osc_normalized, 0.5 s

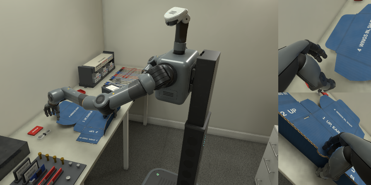R 493 21 20, -5 -1 -100, 92 38 -5, 52, tips 17 19 124, 28 90 125, 6 84 124, -16 84 121. L 746 290 100, 1 0 -100, -95 32 -1, 62, tips 17 -8 124, 27 -86 125, 6 -86 124, -16 -86 121. Base. Camera -249 1109 865, 39 -81 -45, -90 -44 2

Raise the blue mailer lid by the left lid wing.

[0.003, -0.003, 0.002, 0.000, 0.000, 0.000, 0.37, -0.004, -0.043, 0.005, -0.002, -0.001, -0.004, 0.000, -0.024, -0.003, 0.009, -0.057, 0.000, -0.024, -0.008, -0.355, 0.000, 0.004, 0.008, -0.28, 0.000, 0.000, 0.000, 0.000, 0.000, 0.000, 0.000, 0.000, 0.000, 0.000, 0.000, 0.000, 0.000, 0.000, 0.000]
